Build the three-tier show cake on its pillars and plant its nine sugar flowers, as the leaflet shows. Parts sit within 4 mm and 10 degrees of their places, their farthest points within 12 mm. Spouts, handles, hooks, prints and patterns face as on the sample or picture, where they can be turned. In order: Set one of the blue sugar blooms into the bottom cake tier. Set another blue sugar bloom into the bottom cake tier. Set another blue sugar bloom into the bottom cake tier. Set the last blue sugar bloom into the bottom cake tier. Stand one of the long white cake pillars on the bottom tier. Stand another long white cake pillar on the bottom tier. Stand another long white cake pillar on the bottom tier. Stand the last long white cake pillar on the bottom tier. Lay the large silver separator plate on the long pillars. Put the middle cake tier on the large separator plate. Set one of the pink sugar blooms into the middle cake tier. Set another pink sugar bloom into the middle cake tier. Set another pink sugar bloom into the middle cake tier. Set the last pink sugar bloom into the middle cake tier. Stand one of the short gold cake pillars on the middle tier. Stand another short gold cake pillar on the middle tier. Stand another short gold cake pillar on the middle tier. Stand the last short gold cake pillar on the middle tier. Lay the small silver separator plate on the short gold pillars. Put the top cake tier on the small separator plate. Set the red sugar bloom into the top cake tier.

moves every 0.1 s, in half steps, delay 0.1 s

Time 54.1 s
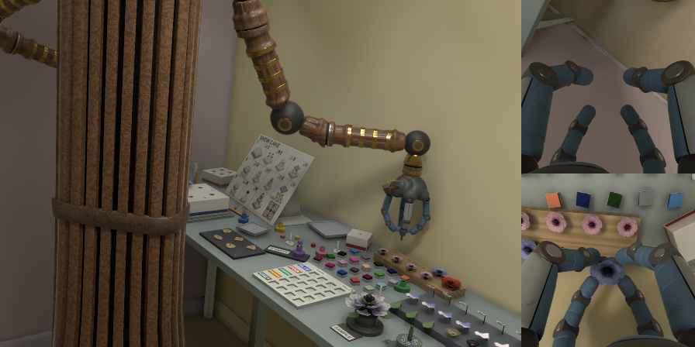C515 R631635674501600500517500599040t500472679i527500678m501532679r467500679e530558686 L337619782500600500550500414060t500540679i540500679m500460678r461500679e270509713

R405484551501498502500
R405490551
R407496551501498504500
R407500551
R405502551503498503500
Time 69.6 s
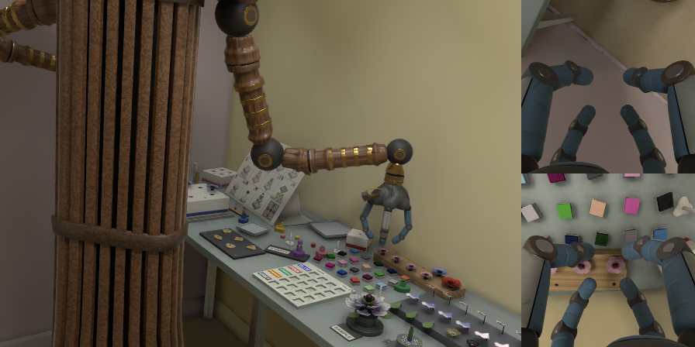C515 R620644666498600501524499597055t500463679i538500679m500537679r462500679e518589683 L337619783500600500550500414060t500540679i540500679m500460679r461500679e264521713

R594502440497504497500
R594502440497504497500
R592504439
R590508440499504496500
R585508443
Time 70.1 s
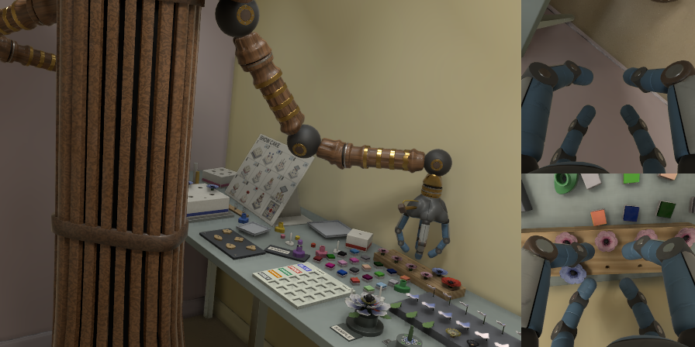C515 R645646649498600501527500596055t500463679i538500679m500537679r462500679e546575683 L337619782500600500550500414060t500540679i540500679m500460678r461500679e264521713

R564508456497502497500
R540510475
R518506490
R503498497
hold
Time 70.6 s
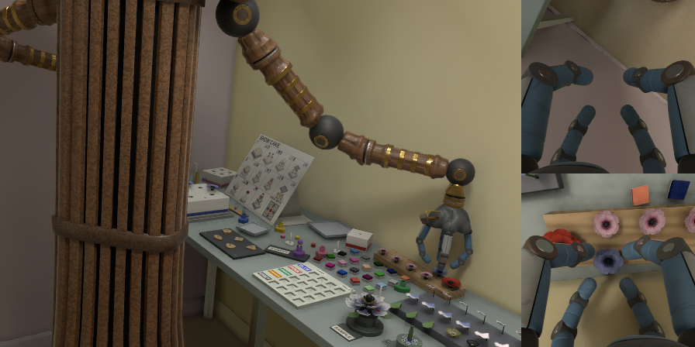C515 R658649641499600500528500596055t500463679i538500679m500537679r462500679e561565675 L337619782500600500550500414060t500540679i540500679m500460678r461500679e264521713

hold
hold
hold
R497498499
Re501498508
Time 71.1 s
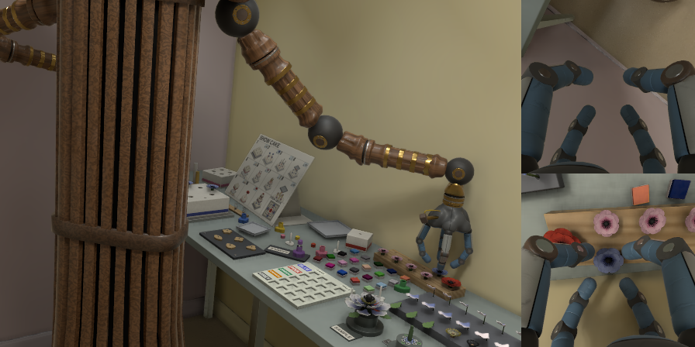C515 R658649641500600500528500596055t500463679i538500679m500537679r462500679e561565675 L337619782500600500550500414060t500540679i540500679m500460678r461500679e264521713

hold
hold
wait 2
R499500498
R503514501502496499500
R508528504502490499500
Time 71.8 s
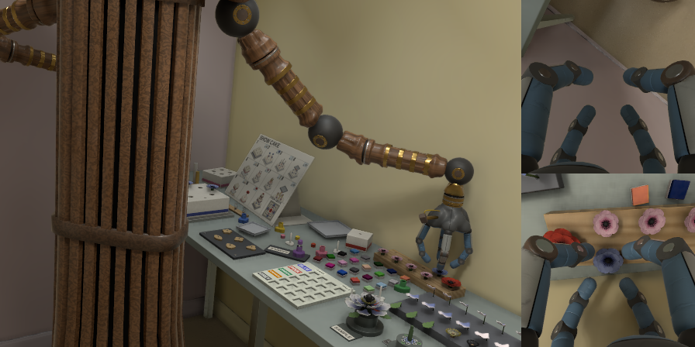C515 R657649641500600500528500596055t500463679i538500679m500537679r462500679e561565676 L337619782500600500550500414060t500540679i540500679m500460678r461500679e264521713

R505532503500492500500
R500530500t500503500i497500500m500498500r504500500
R497520499t500505500i494500500m500495500r506500500
R497506499t500505500
Rt500505500i494500500m500495500r506500500
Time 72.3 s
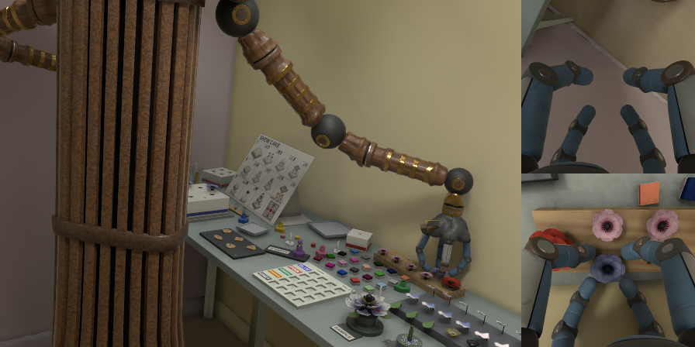C515 R659657642499600500524500597051t500465679i536500679m500536679r465500679e562564673 L337619782500600500550500414060t500540679i540500679m500460678r461500679e264521713

R499498498t500505500i494500500m500495500r506500500
Rt500505500i494500500m500495500r506500500
Rt500501500i498500499m500499500r503500499
R497496499t500504498i493500496m500495497r507500496
R497482499i492500496m500494497r508500496
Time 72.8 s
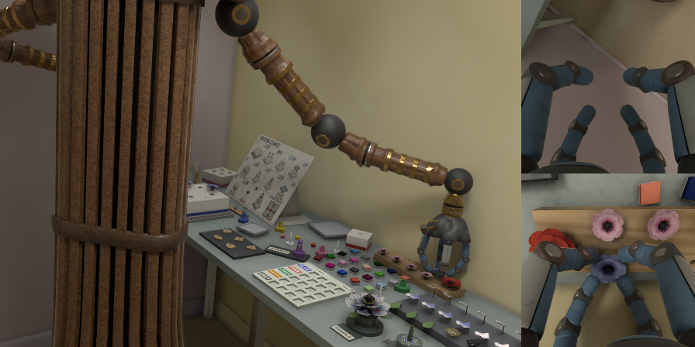C515 R659656642500600500524500597041t500470680i531500680m500531680r470500680e562564673 L337619782500600500550500414060t500540679i540500679m500460678r461500679e264521713

R499464498
R497452499i493500497
R494448502
R475452512t500504498
R449462523
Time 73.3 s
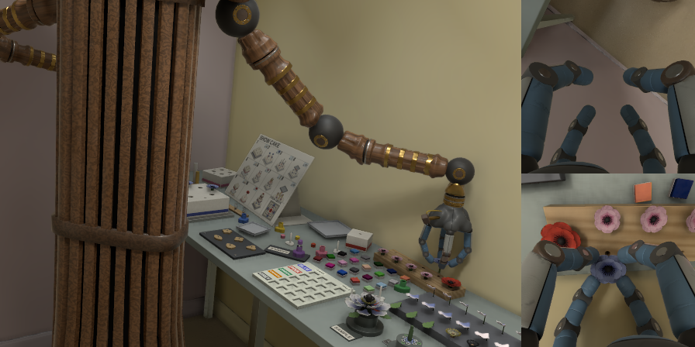C515 R658647642500600500524500597041t500470679i530500679m500531679r470500679e561565676 L337619782500600500550500414060t500540679i540500679m500460678r461500679e264521713

R422474538500498500500e426552543
R407480545
R400486549501498502500
R400492547
R400496547
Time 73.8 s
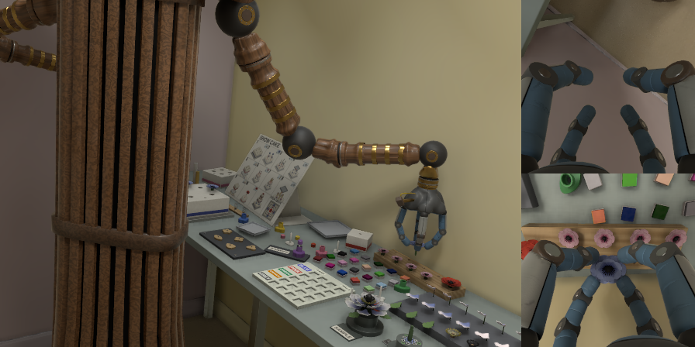C515 R638640653501600500523500597040t500470679i530500679m500531679r470500679e539579685 L337619783500600500550500414060t500540679i540500679m500460679r461500679e264521713

R401496546
R402496548501498504500
R400498549
R400498547503498503500
R401498546
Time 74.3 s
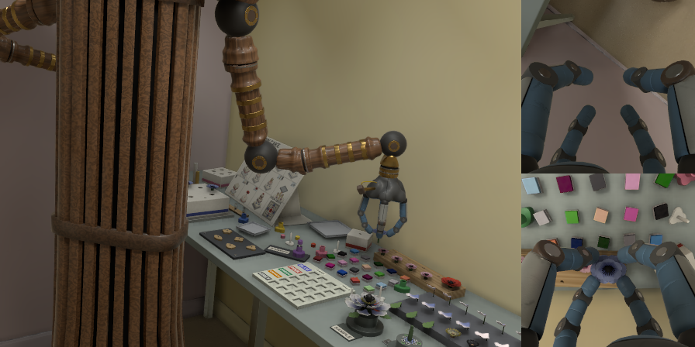C515 R611638667501600499522501598040t500470679i530500679m500531679r470500679e510592678 L337619782500600500550500414060t500540679i540500679m500460678r461500679e264521713

R401498546503498503500
R403498546
R404500548503498503500
R402500548
R402498548501498504500
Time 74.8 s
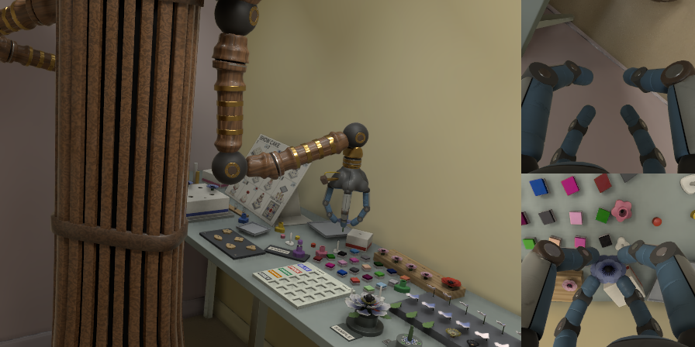C515 R584636681502600499520500598040t500470679i530500679m500531679r470500679e488596652 L337619782500600500550500414060t500540679i540500679m500460678r461500679e264521713

R404498548
R404498548503498503500
R402498548
R402498548
R404498548501498504500
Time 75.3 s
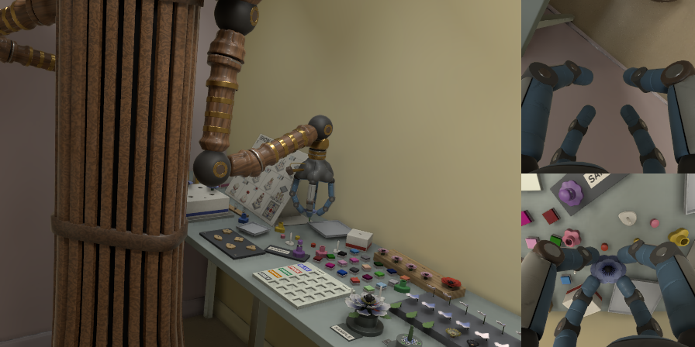C515 R557635695501600500518500598040t500470679i530500679m500531679r470500679e477592633 L337619783500600500550500414060t500540679i540500679m500460679r461500679e264521713

R404498548
R411498543
R445498526
hold
R500502500
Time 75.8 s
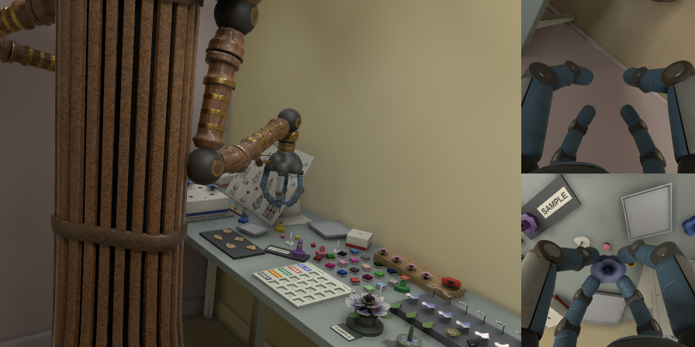C515 R533634706501600499517500598040t500470679i530500679m500531679r470500679e473590626 L336619783500600500550500414060t500540679i540500679m500460679r461500679e264521713

hold
hold
hold
R503500497
hold
R504502499
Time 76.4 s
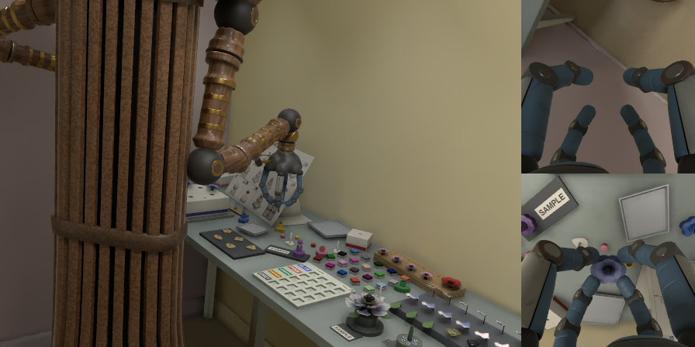C515 R533634706500600500518500598040t500470679i530500679m500531679r470500679e473590626 L337619782500600500550500414060t500540679i540500679m500460679r461500679e264521713

hold
hold
hold
R487498504
R469498514500498500500
R445498526
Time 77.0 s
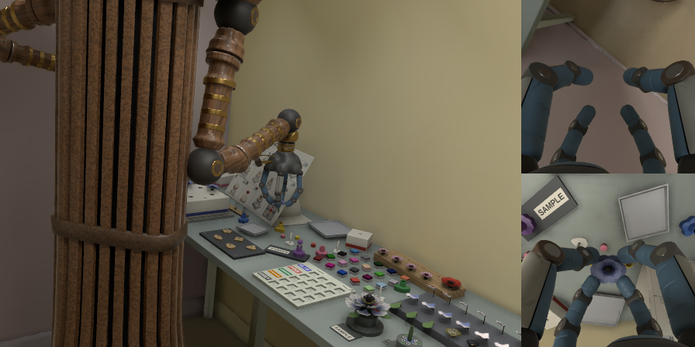C515 R532634707500600500518500598040t500470679i530500679m500531679r470500679e473590626 L337619782500600500550500414060t500540679i540500679m500460678r461500679e264521713

R424496537
R413496543
R409496544501498502500
R409496544
R410494546501498502500
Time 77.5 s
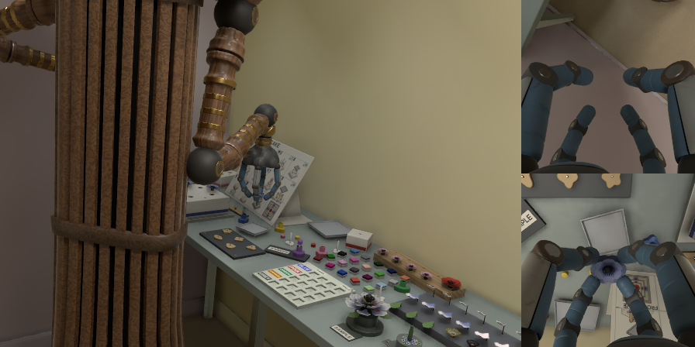C515 R511634718500600500516500599040t500470679i530500679m500531679r470500679e473589625 L336619783500600500550500414060t500540679i540500679m500460678r461500679e264521713

R410494546
R410496546503498501500
R409496544
R409494544501498502500
R411496543
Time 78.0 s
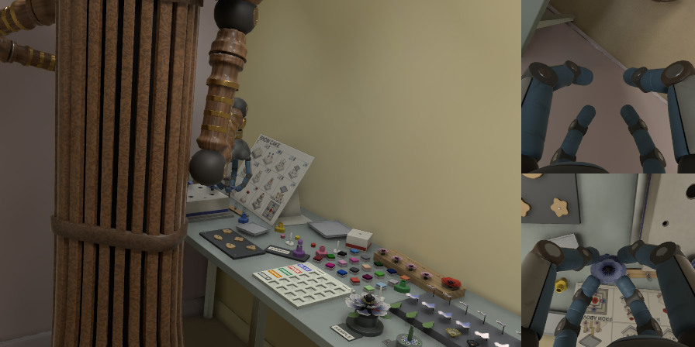C515 R486632731501600500515500599040t500470679i530500679m500531679r470500679e476592632 L337619783500600500550500414060t500540679i540500679m500460678r461500679e264521713

R419496541501498502500
R441496532
R464496518
R483498506
hold
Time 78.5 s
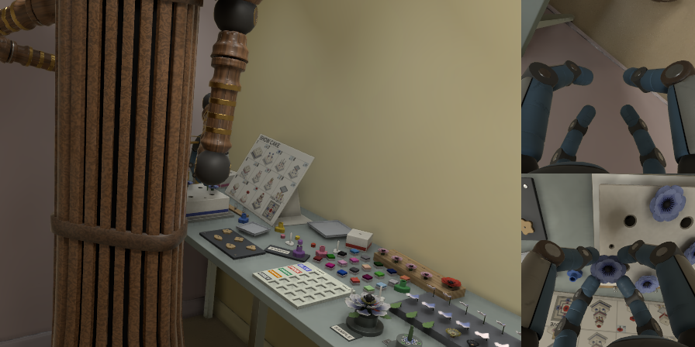C515 R466631741501600500514500599040t500470679i530500679m500531679r470500679e478594643 L337619783500600500550500414060t500540679i540500679m500460678r461500679e264521713

hold
hold
R502514499
R502528499
R503532497
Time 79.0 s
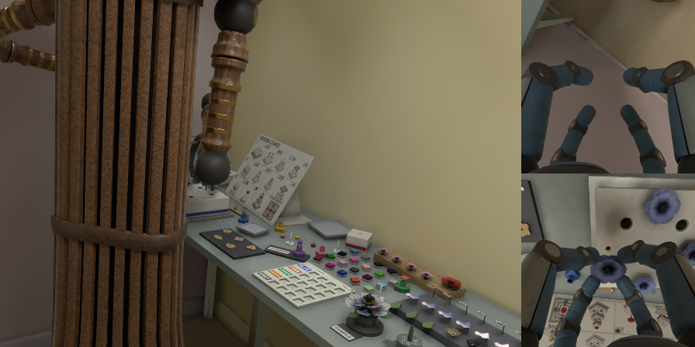C515 R465633741500600500514500599040t500470679i530500679m500531679r470500679e478594643 L337619782500600500550500414060t500540679i540500679m500460678r461500679e264521713

R503528497
R501524497
R501518497
R501510497
hold
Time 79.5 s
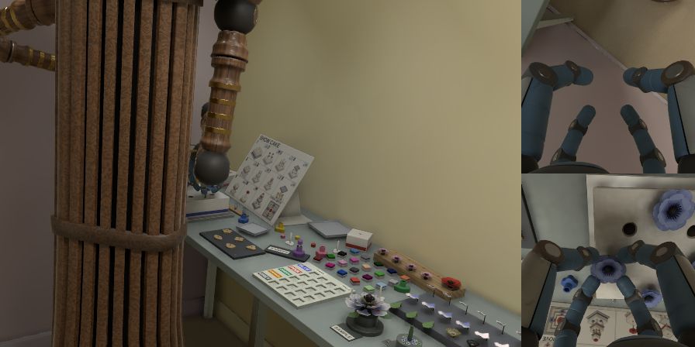C515 R466640741500600500514500599040t500470679i530500679m500531679r470500679e477594641 L337619782500600500550500414060t500540679i540500679m500460678r461500679e264521713

hold
Rt500503499i495500498m500496498r505499498
Rt500501499i498500499m500498499r502500499
Rt500499500i501500500m500501500r499500500
Rt500499500i501500500m500501500r499500500
Rt500498500i502500500m500502500r498500500
Rt500497500i502500500m500503500r497500500
Ri503500500
Rm500501500
R501498497i501500500
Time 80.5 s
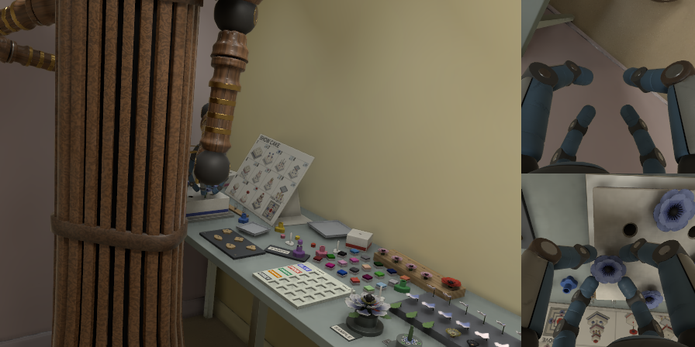C515 R466641741500600500514500599048t500467679i533500679m500534679r466500680e477594640 L337619782500600500550500414060t500540679i540500679m500460678r461500679e264521713

R501490497r500500499
R501480497t500503500i496500500m500498500r505500499
R502474499t500505500i494500499m500495500r506500499
R502476499t500505500i494500500
R502486499t500505500i494500500m500495500r505500500
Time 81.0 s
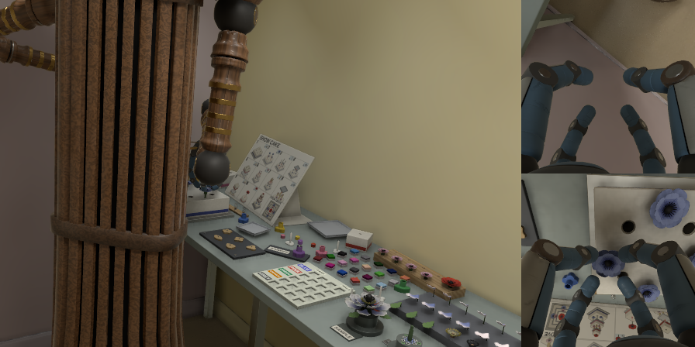C515 R466636741500600500514500599042t500470679i530500679m500532679r470500679e478594641 L337619782500600500550500414060t500540679i540500679m500460678r461500679e264521713

Rt500505500i495500500m500495500r504500500
Rt500505500i494500500m500495500r504500500
R501500497t500505500i494500500m500495500r505500500
R501502497t500505500i494500500m500495500r505500500
Rt500505500i494500500m500495500r505500500
